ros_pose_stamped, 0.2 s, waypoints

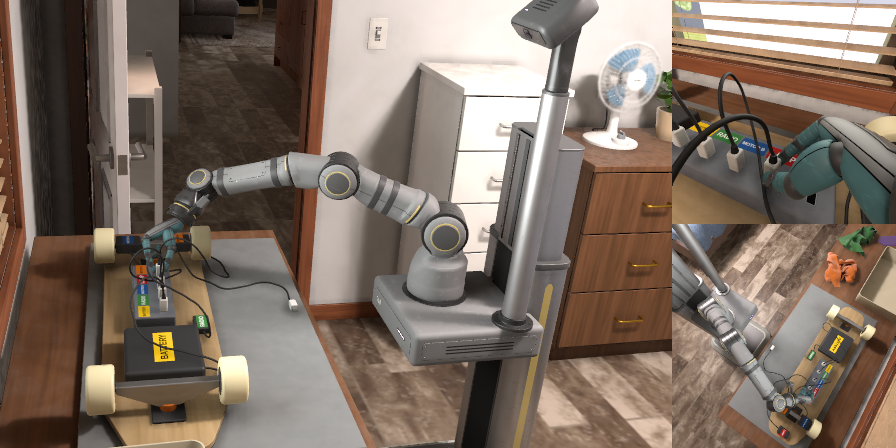R 681 -61 84, 0 64 -77, 100 -1 -1, 4, tips 15 27 104, 14 49 106, 6 38 53. Base. Camera 768 1495 842, -27 -88 -38, -96 26 8
pose: {position: {x: 0.6811, y: -0.0615, z: 0.0844}, orientation: {x: -0.669, y: -0.662, z: -0.238, w: 0.240}}
gripper: {position: 0.0038}
thumb: {thumb_x: 0.0152, thumb_y: 0.0266, thumb_z: 0.1045}
index: {index_x: 0.0137, index_y: 0.0486, index_z: 0.1057}
middle: {middle_x: 0.0058, middle_y: 0.0376, middle_z: 0.0531}
base: {forward: 0.0000, left: 0.0000, turn_left: 0.000}

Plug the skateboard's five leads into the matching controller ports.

pose: {position: {x: 0.6809, y: -0.0595, z: 0.0811}, orientation: {x: -0.701, y: -0.691, z: -0.121, w: 0.125}}
gripper: {position: 0.0000}
thumb: {thumb_x: 0.0164, thumb_y: 0.0386, thumb_z: 0.1004}
index: {index_x: 0.0152, index_y: 0.0368, index_z: 0.1017}
middle: {middle_x: 0.0058, middle_y: 0.0366, middle_z: 0.0538}
base: {forward: 0.0006, left: -0.0007, turn_left: 0.000}
